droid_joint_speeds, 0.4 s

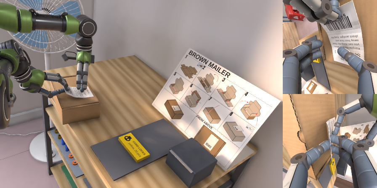R joints -50 -8 95 -24 -82 81, 439 -57 885, 79 -44 -44, 38 -21 90, 0, tips 0 -6 144, 12 7 146, -12 7 146. L joints -26 29 54 6 -86 -113, 492 -99 889, -55 -47 -69, 52 46 -72, 30, tips 0 24 145, 12 -23 146, -12 -23 146. Torso joints 738. Base. Camera -100 -666 1433, 74 38 -56, 54 -83 15

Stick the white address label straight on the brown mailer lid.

[0.00, -0.01, 0.01, 0.00, 0.00, 0.00, 1.00, 0.000, 0.000, 0.000, 0.000, 0.000, 0.000, 0.000, 0.000, 0.000, 0.00, 0.03, -0.13, 0.00, 0.10, -0.01, 0.76, 0.000, 0.000, 0.000, 0.000, 0.000, 0.000, 0.000, 0.000, 0.000, 0.000, 0.000, 0.000, 0.000]
